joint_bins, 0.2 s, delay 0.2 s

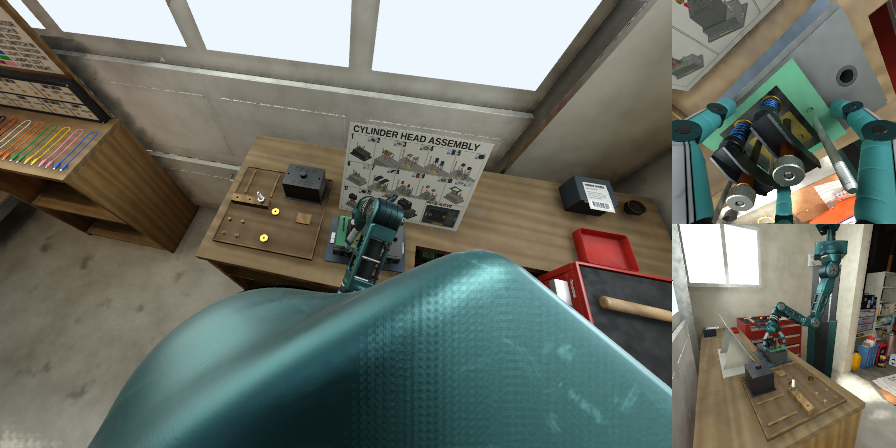R joints 64 9 111 22 -87 150, 290 -331 948, 0 0 -100, -88 48 0, 121, tips 0 -70 153, 58 34 153, -61 35 153. Torso joints 772. Base. Head -39 61. Camera 80 -42 1648, 37 -30 -88, -63 -77 0

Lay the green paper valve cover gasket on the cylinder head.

128 128 128 128 128 128 220 128 127 128 129 129 128 127 128 128 128 128 128 128 128 128
